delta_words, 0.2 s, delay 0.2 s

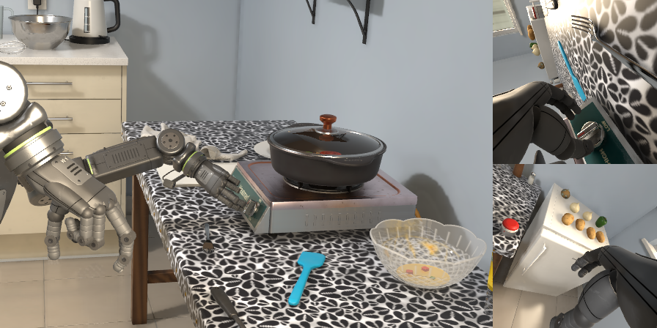R -159 360 811, 0 100 0, 98 0 -19, 66, tips 13 0 104, 20 79 105, 5 79 106, -8 34 55, -18 33 50. L 12 608 1711, 80 54 26, -29 -3 96, 37, tips 13 -15 105, 20 -65 105, 5 -64 105, -8 -34 55, -18 -33 50. Base. Camera 682, 1 29 96, 100 -5 0

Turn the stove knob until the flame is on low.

R right 1 close 1t500500500m500500500r500500500l500500500 L right 23 down 12 away 4 tipaway 0 close 15t500491500i500507500m500509500r500500500l500500500 B500500500
